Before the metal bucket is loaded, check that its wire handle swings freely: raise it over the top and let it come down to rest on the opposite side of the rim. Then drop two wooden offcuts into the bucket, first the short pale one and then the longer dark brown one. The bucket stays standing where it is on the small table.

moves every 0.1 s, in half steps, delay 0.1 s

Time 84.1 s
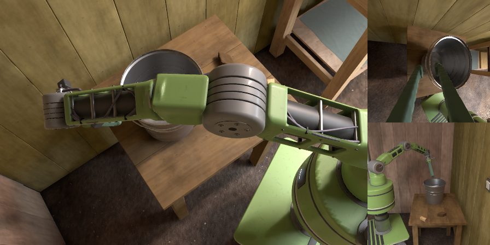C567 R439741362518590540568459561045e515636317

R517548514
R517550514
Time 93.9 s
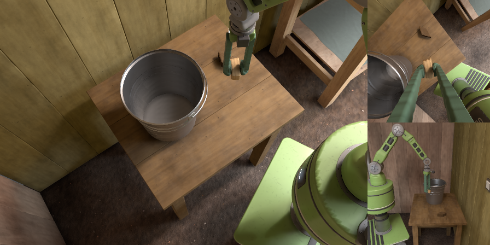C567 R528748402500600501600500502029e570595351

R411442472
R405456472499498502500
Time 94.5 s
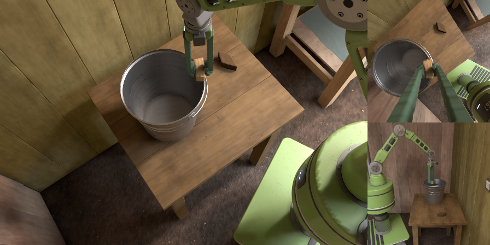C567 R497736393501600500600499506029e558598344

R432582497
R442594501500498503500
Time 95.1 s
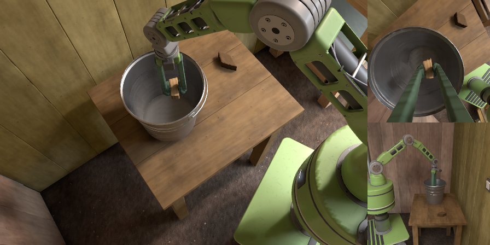C567 R477764392501600500599499510029e538620351

R480608504500496503500
R485610503
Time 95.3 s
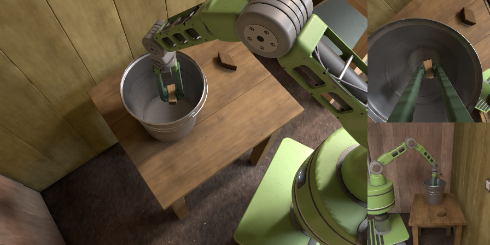C567 R474776392501600499599499511029e533628354

R490608502
R493600502503498503500
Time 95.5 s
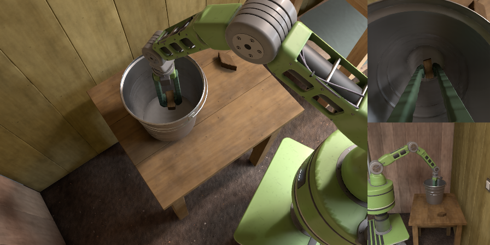C567 R472788392501600499599499512029e529637356

R496580502
R500554500502500501521
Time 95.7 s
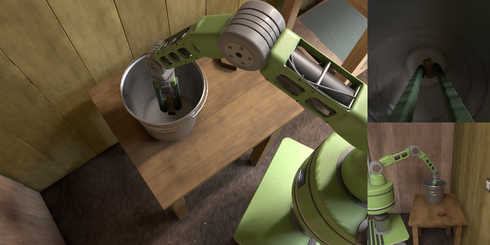C567 R471800393501600500599499513029e526646357

R500526500
hold
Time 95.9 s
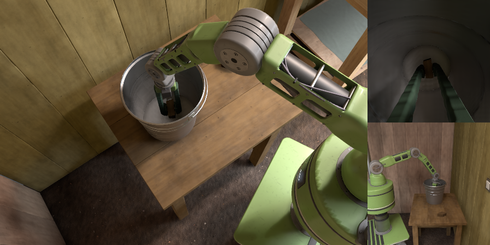C567 R471806393501600500599499513029e525651358

R500500500
hold
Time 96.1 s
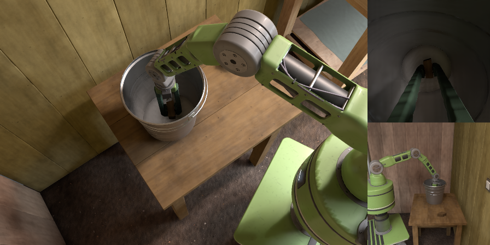C567 R471807393500600500599500513029e524652358

hold
hold
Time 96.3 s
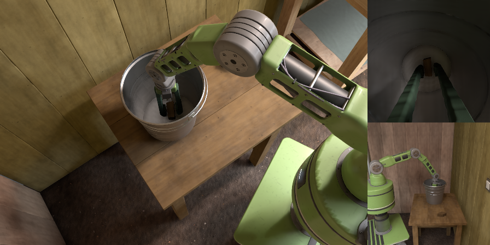C567 R471807393500600500599500513041e524652358

hold
hold
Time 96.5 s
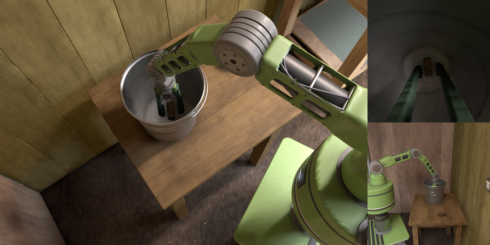C567 R471807393500600500599500513050e524652358

hold
R500472500
R500442500
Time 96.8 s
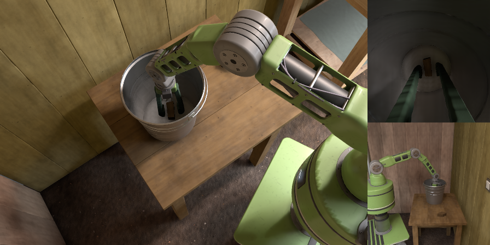C567 R471807393500600500599500513050e525651358

R500414500500498500500
R500402500
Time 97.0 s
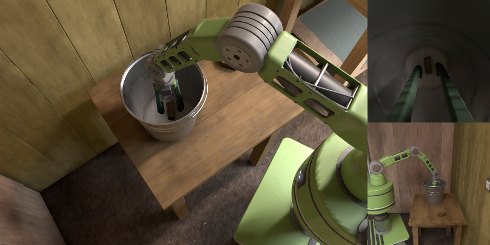C567 R471801393500600501599500513050e526646357

R499394502498498499500
R500392503498498499500
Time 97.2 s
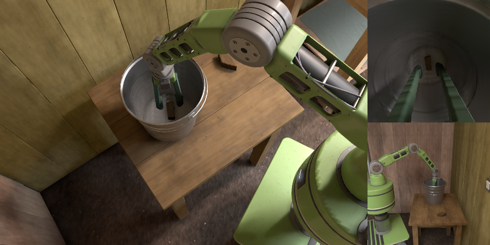C567 R471787393500600501599500514050e528638356

R500392506498498499500
R504394508498496499500
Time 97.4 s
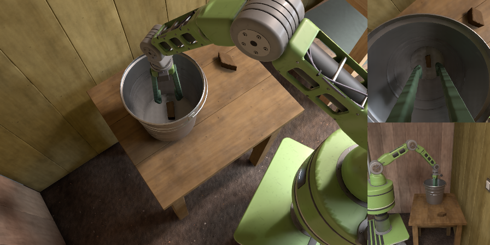C567 R471775393499600501599501514050e532630354

R505394515
R510396522498498499531
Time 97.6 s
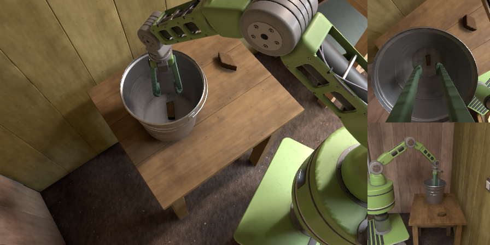C567 R472763394499600500599501516050e535623352

R518402534498496499500
R526408546
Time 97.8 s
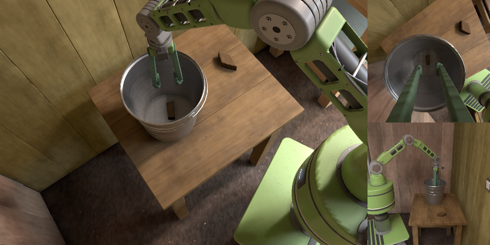C567 R473752397499600500599501517050e539618351

R537420558500496497500
R547436569
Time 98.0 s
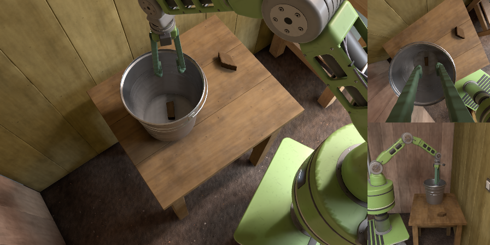C567 R476742403499600500598501518053e544613352

R557458575500496500500
R565476578500496500500
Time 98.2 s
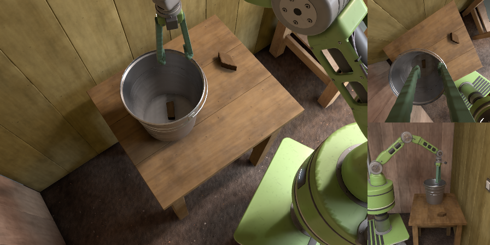C567 R482735411499600500598501520069e548611354

R570498578501496498500
R572520576
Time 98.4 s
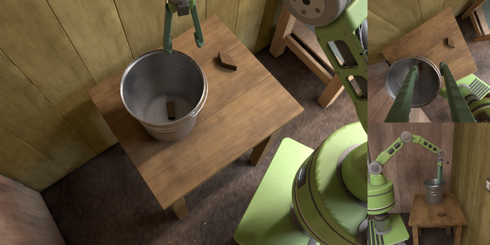C567 R489733420499600500598501521081e552610357

R572538569501496498500
R569550564
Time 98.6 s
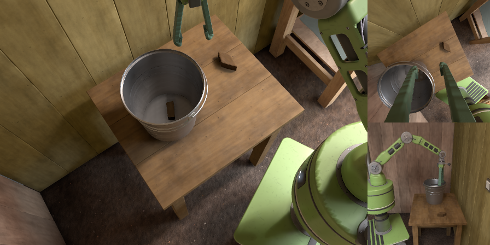C567 R497736428499600500597501522081e555611362

R566564556501498498500
R562574550501496498500
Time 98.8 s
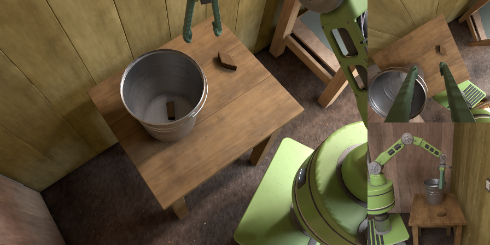C567 R505742435499600500597501524081e558614367

R557580544501496498500
R553584540
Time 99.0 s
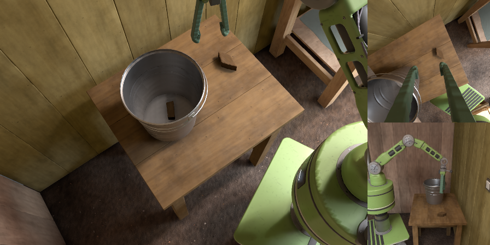C567 R512751440500600499597500525081e560617372

R548588533503496500500
R544592529
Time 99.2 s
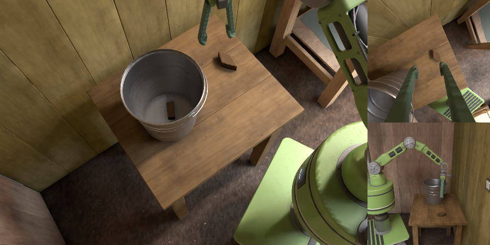C567 R517761444500600499597500526081e561622377

R540596524502498501500
R534600521500496500500
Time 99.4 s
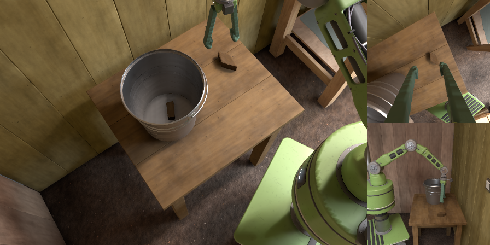C567 R522771447500600500596500527081e562627381

R528600516
R521594510503498500500
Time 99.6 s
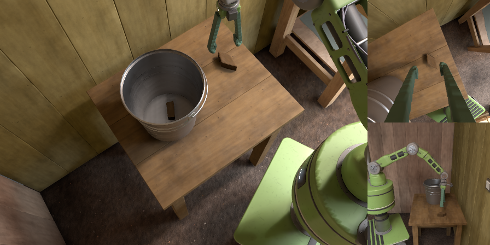C567 R526783449500600499596501529081e562634386

R513574506
R506550502
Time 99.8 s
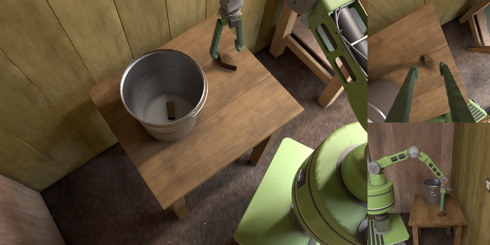C567 R527790450500600499596500529081e562642389

R502526501
hold
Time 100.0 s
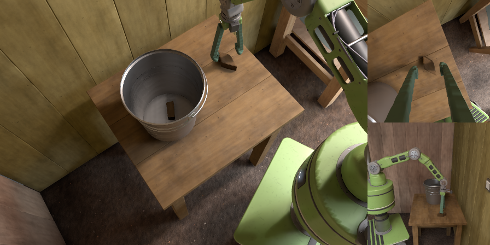C567 R528796450500600499596500529081e562645390

hold
hold
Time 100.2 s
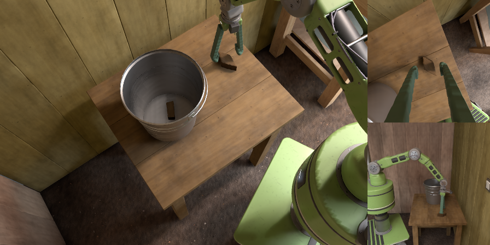C567 R528797450500600500596500529081e561646391

R500518500500498500500
R500538500
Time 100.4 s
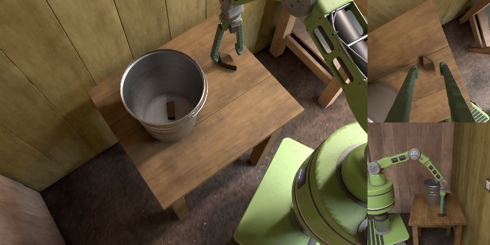C567 R528798450500600500596500529081e561646390

R500546500500498500500
R501542498500498500475
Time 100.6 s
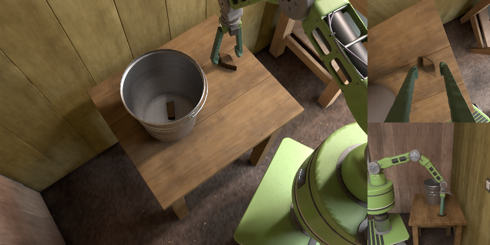C567 R528803450500600500595500530081e561649391

R500536500
R500532500
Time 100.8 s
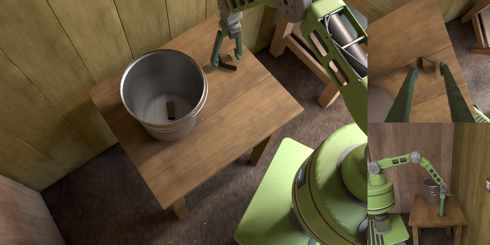C567 R528807450500600499595500531081e560653392

R500520500
hold
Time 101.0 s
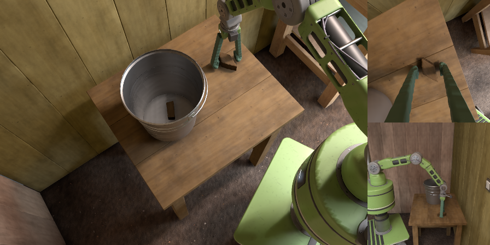C567 R528810450500600499595500531075e560656393

hold
R500500500500500500460
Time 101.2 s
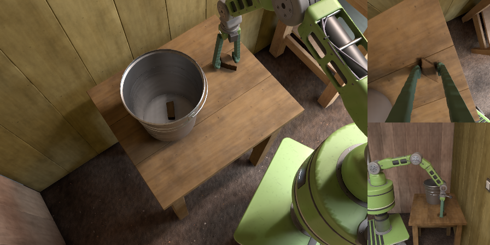C567 R528811450500600500595500531058e560657393

R500500500500500500460
R500500500500500500460
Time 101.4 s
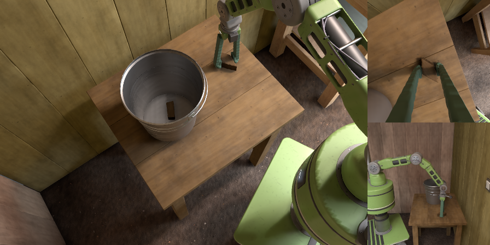C567 R528811450500600500595500531050e560657393

R500498500500500500490
R500498500500500500490
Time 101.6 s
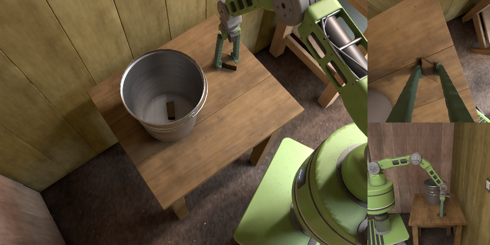C567 R528811450500600500595500531049e560657393

R500500500502500501490
hold
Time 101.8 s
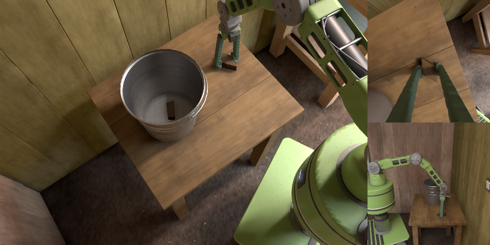C567 R528811450500600500595500531049e560656393

hold
R500500500
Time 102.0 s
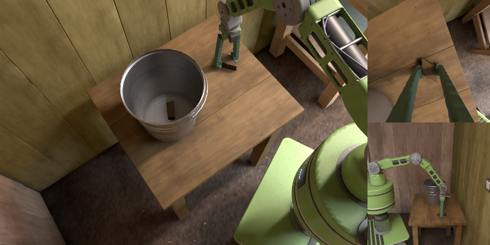C567 R528811450499600500595500531049e560656393

hold
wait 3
R497472497
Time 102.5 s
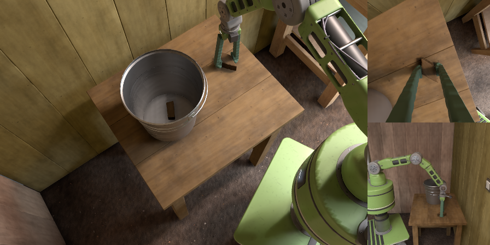C567 R528811450499600500595500531049e560656393

R494442495
R488414490
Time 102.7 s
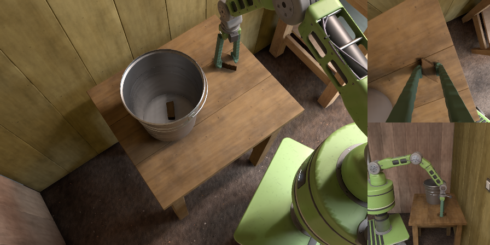C567 R528810450500600500595500531049e560654393

R483402483
R476396479
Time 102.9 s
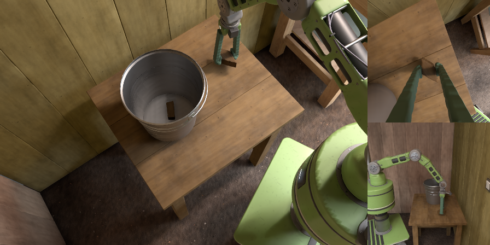C567 R527799449499600501595501531049e560647390

R474396475
R471398475
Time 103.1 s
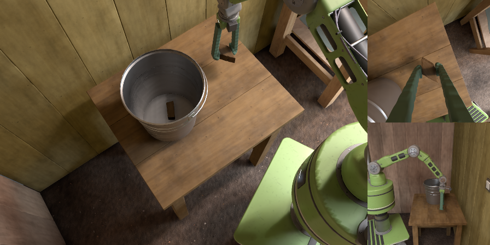C567 R524788447499600501595501531049e560638386

R468398473
R463400469
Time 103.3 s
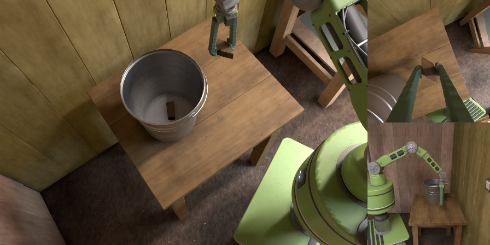C567 R521776444499600501595500531049e560630382

R462404468500500500500
R460406464
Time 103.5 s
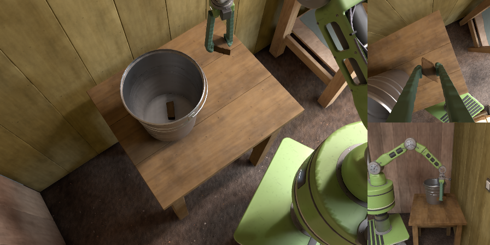C567 R517765440499600501595500531049e560623377

R456408460
R449414454
